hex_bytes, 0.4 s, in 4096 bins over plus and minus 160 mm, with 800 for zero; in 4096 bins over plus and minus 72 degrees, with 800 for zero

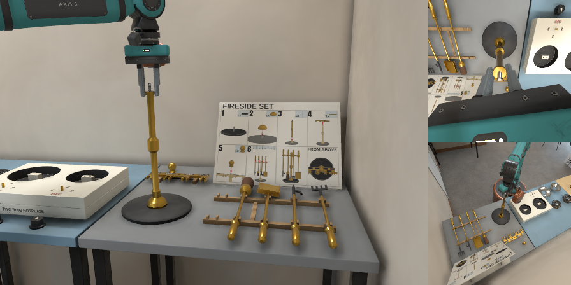R -173 86 977, 0 100 0, -100 0 -5, 25. Base. Camera 425, 0 23 97, 100 2 0

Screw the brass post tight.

7FF7FE7F67F9801D31FFF800800800
